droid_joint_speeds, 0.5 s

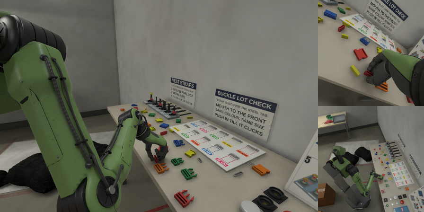R joints -19 34 128 -87 63, 360 -338 18, -1 0 -100, 70 -71 -1, 17, tips 15 31 125, 24 64 125, 6 63 126, -10 40 66. Torso joints 705. Base. Camera -152 -571 439, 87 38 -32, 40 -92 1

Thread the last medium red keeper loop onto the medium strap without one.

[0.00, 0.00, 0.00, 0.00, 0.00, 1.00, 0.000, 0.013, 0.000, 0.000, -0.014, 0.000, 0.000, -0.018, 0.000, 0.000, 0.000, 0.000, 0.000, 0.000, 0.000, 0.000]
